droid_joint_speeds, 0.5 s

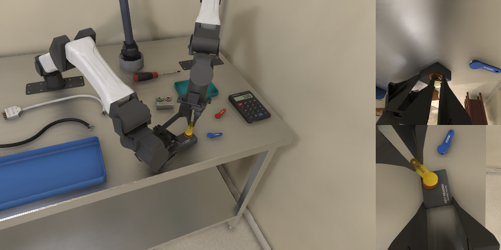R joints 23 59 53 63 51 98, 483 32 24, -18 60 -78, 96 29 0, 44. L joints 28 23 95 36 85 -9, 441 91 48, 35 -28 -89, 61 79 -1, 12. Camera 935 -170 602, -63 31 -71, 37 93 8

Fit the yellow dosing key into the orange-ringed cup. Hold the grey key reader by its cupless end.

[0.00, 0.00, 0.00, 0.00, 0.00, 0.00, 0.55, 0.00, 0.00, 0.00, 0.02, -0.01, 0.00, 0.98]
